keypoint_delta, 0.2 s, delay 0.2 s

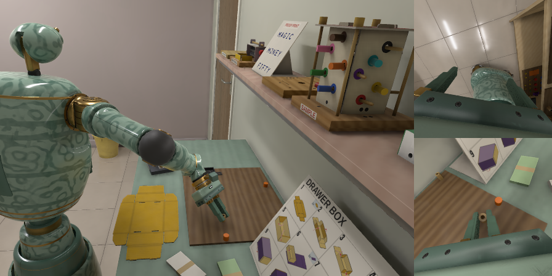R 81 630 791, 57 71 -43, -60 0 -80, 16. L -626 757 1297, 0 100 0, 92 0 -38, 110. Base. Camera 1482, 2 40 92, 100 -4 0

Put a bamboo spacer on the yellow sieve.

R475466541500500508524500531 L500500500500500500500500500 B500500500
